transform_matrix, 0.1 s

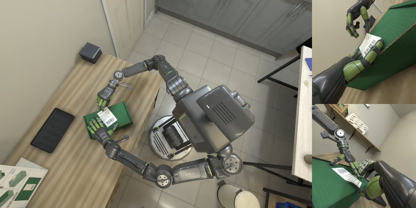R 441 -392 971, 60 37 -71, 61 37 70, 36, tips 13 20 125, 24 71 125, 6 71 126, -10 40 67, -21 39 60. L 533 -264 901, 28 -24 -93, -1 97 -25, 78, tips 114 -58 46, 29 -149 90, 3 -154 101, -18 -145 97, -40 -123 85. Base. Camera 362 -26 1885, -23 -23 -94, -86 51 9
right matrix: -0.525 0.606 0.598 0.441 0.851 0.370 0.372 -0.392 0.005 0.704 -0.710 0.971; gripper: 0.036; thumb: 0.013 0.020 0.125; index: 0.024 0.071 0.125; middle: 0.006 0.071 0.126; ring: -0.010 0.040 0.067; little: -0.021 0.039 0.060
left matrix: -0.961 -0.012 0.277 0.533 -0.081 0.968 -0.238 -0.264 -0.265 -0.251 -0.931 0.901; gripper: 0.078; thumb: 0.114 -0.058 0.046; index: 0.029 -0.149 0.090; middle: 0.003 -0.154 0.101; ring: -0.018 -0.145 0.097; little: -0.040 -0.123 0.085
base: 0.000 0.000 0.000

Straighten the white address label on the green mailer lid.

right matrix: -0.525 0.606 0.597 0.443 0.851 0.369 0.374 -0.389 0.006 0.704 -0.710 0.975; gripper: 0.022; thumb: 0.017 0.025 0.125; index: 0.024 0.072 0.126
left matrix: -0.951 0.000 0.309 0.534 -0.068 0.975 -0.210 -0.262 -0.302 -0.221 -0.927 0.890; gripper: 0.083; thumb: 0.114 -0.050 0.057; index: 0.030 -0.151 0.086; middle: 0.005 -0.147 0.108; ring: -0.018 -0.144 0.098
